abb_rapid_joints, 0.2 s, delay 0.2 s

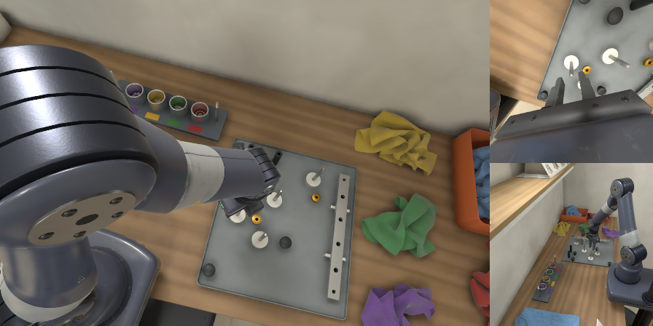R joints 43 32 109 1 38 -90, 322 -242 134, 1 0 -100, 73 -68 0, 30. Torso joints 581. Base. Camera 140 -228 812, 39 1 -92, 28 -95 11
MoveAbsJ [42.9,32.4,109.1,0.5,38.4,-90.2], vmax, fine, tool0;
g_MoveTo 30.1;
Set_torso [580.6];
Set_base [0.0,0.0,0.0];

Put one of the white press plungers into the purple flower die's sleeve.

MoveAbsJ [42.9,37.8,109.4,0.6,32.6,-90.3], vmax, fine, tool0;
Set_base [0.1,0.1,0.0];
